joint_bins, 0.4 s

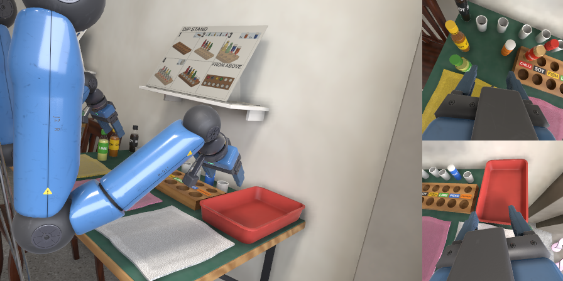R joints 20 -7 139 26 -88 -25, 484 -256 159, 74 20 -64, 26 -97 0, 70. L joints 18 3 132 5 -98 -6, 507 329 143, 61 9 -79, 16 -99 1, 68. Torso joints 637. Base. Camera -108 -700 384, 74 64 -19, 67 -73 15

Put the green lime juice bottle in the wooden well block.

128 128 128 128 128 128 190 165 122 136 141 124 113 183 128 128 128 128
